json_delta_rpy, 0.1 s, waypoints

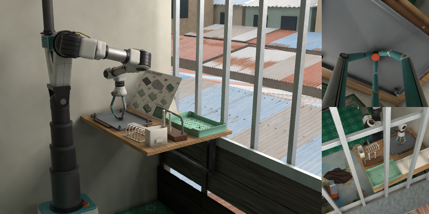R 427 181 23, 0 0 -100, -9 100 0, 19, tips 0 -15 199, 14 8 199, -14 8 199. Base. Camera -585 -2058 751, 49 83 -26, 86 -50 0

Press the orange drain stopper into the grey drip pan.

{"arm": {"position": {"x": 0.1, "y": -0.3, "z": -4.6}, "rotation": {"roll": 0.1, "pitch": 0.0, "yaw": -0.9}, "grip": 0.03, "thumb": {"thumb_x": 0.0, "thumb_y": 9.7, "thumb_z": -3.0}, "index": {"index_x": -13.0, "index_y": -7.3, "index_z": -4.9}, "middle": {"middle_x": 13.3, "middle_y": -7.5, "middle_z": -5.0}}, "base": {"forward": 0.0, "left": 0.4, "turn_left": 0.0}}
